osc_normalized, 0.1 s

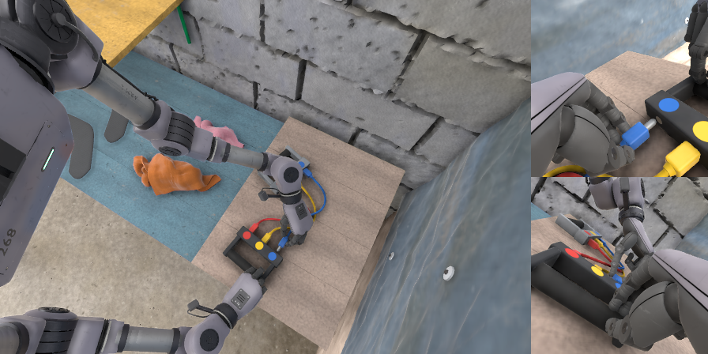R 372 -23 34, 23 38 -90, 47 77 44, 10, tips 15 37 124, 22 61 126, 5 63 125, -11 40 62, -27 38 57. L 458 105 26, -20 -32 -93, -71 70 -9, 11, tips 14 -32 125, 22 -61 127, 5 -55 125, -12 -41 60, -27 -39 54. Base. Camera 433 -95 917, -7 40 -91, 99 14 -2

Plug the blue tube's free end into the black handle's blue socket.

[0.000, 0.000, 0.000, 0.000, 0.000, 0.000, 1.00, 0.000, 0.000, 0.000, 0.000, 0.000, 0.000, 0.000, 0.000, 0.000, 0.000, 0.000, 0.000, 0.000, 0.000, 0.000, 0.000, 0.000, 0.000, 0.000, 0.000, 0.000, 1.00, 0.000, 0.000, 0.000, 0.000, 0.000, 0.000, 0.000, 0.000, 0.000, 0.001, 0.006, 0.013, 0.001, 0.006, 0.013, 0.000, 0.000, 0.000]
